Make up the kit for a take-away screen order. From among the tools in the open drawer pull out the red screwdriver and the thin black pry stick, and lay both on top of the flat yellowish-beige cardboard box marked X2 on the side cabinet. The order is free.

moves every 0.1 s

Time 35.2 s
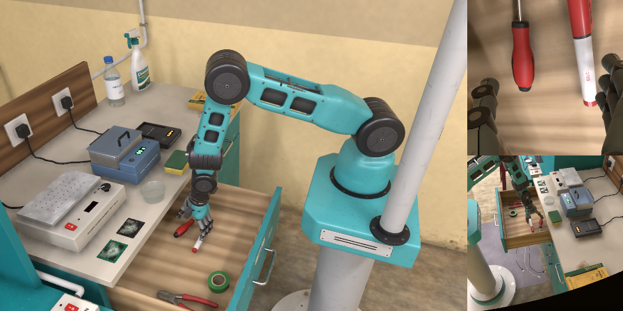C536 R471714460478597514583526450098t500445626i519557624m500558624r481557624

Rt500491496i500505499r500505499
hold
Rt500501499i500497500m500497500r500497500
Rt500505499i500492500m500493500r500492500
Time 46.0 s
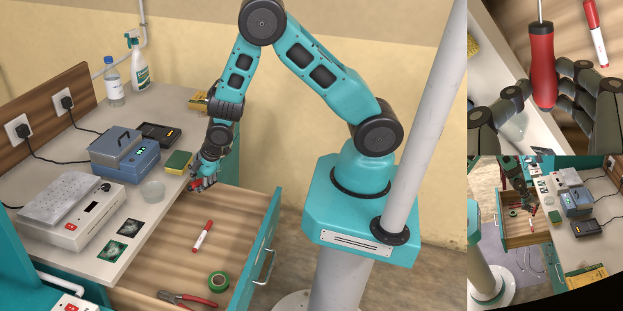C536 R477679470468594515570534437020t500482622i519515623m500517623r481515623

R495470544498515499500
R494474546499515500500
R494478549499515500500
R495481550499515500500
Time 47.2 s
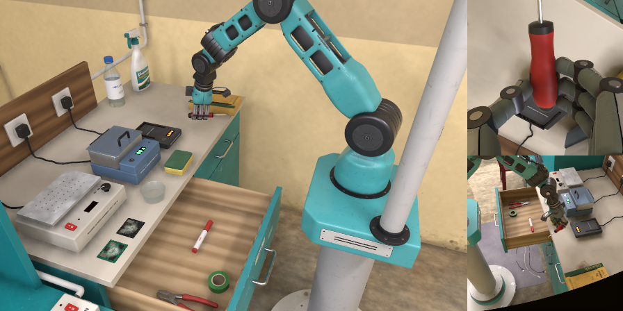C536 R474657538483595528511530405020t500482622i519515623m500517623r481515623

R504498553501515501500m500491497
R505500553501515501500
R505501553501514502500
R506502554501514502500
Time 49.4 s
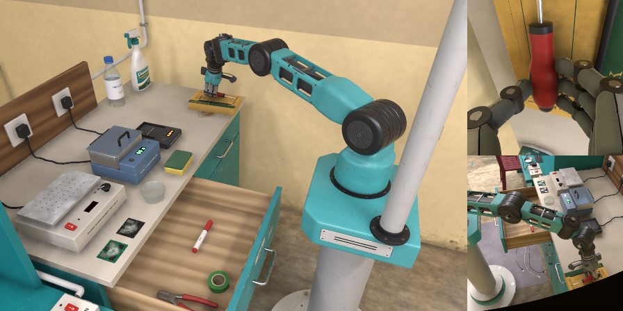C536 R483672607491593535473532409020t500482622i519515623m500517623r481515623

R500505502
R500505502
R500506501
R500499500
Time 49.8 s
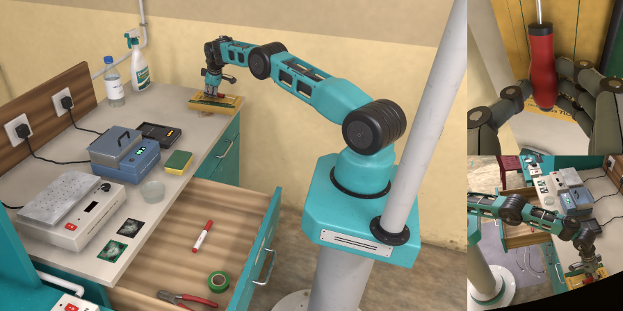C536 R483674608491593536473532409020t500482622i519515623m500517623r481515623

hold
R500500500
Rt500512496
hold
hold
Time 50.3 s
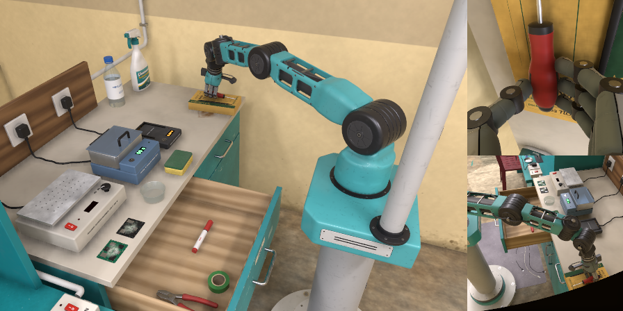C536 R483674608491593535473532409020t500482622i519515623m500517623r481515623

Rt500508498i500496499m500494498r500496499
R500499500t500501500i500499500m500499500r500499500
Rt500499500i500501500m500501500r500501500
R500498500
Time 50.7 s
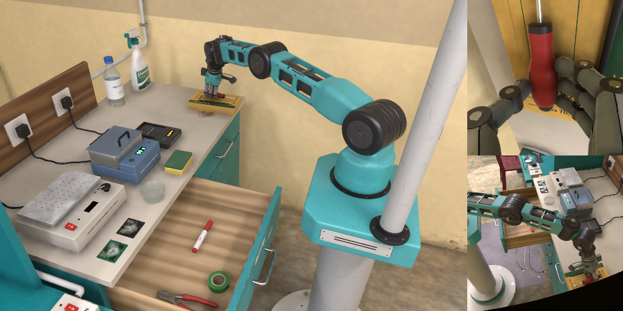C536 R483673608491593535473532409022t500480622i519515623m500517623r481516623

R500497500i500501500m500501500r500501500
R500496499t500499500i500502500m500502500r500502500
R501493497t500496500i500506500m500505500r500506500
R502486495t500492500i500509500m500508500r500509500
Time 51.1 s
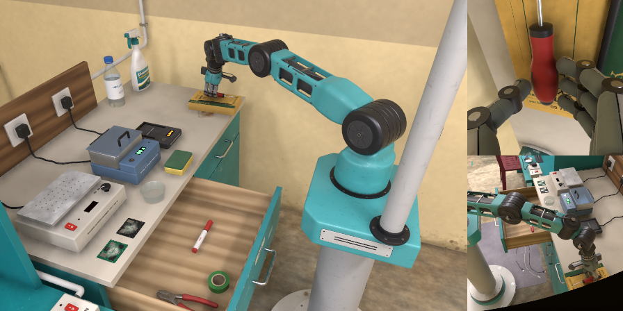C536 R483671607491593535473532409025t500479622i519518623m500520623r481518623

R505477491t500490500i500511500m500510500r500511500
R507469487499501500500t500489500i500511500m500510500r500511500
R510464482
R512465479
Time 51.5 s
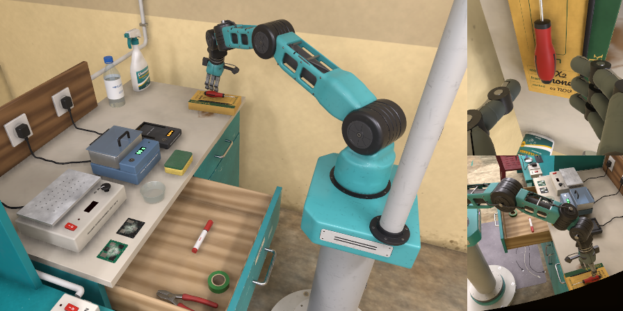C536 R486659602491593535472531409046t500469622i519529623m500530623r481530623

R512469480
R511476482
R509483485
R506489490
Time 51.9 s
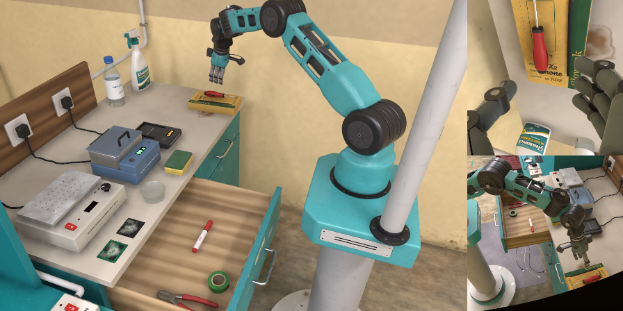C536 R490648595491593535472532409050t500467622i519531623m500532623r481531623

R503495495
hold
hold
hold
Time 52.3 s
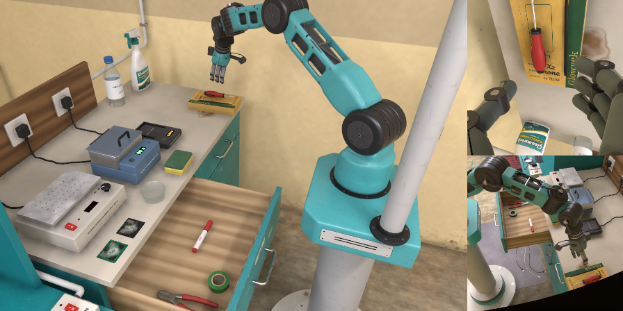C536 R491646593491593535472531409050t500467622i519531623m500532623r481531623

hold
hold
hold
hold
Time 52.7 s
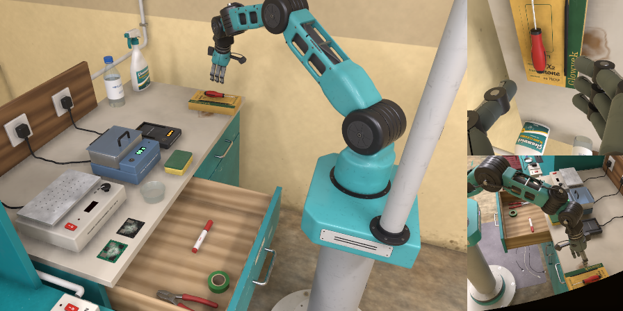C536 R491646593491593535472531409050t500467622i519531623m500532623r481531623

hold
hold
hold
hold
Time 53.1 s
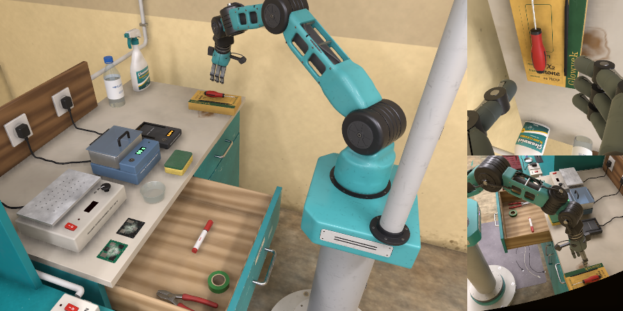C536 R491646593491593535472531409050t500467622i519531623m500532623r481531623

done
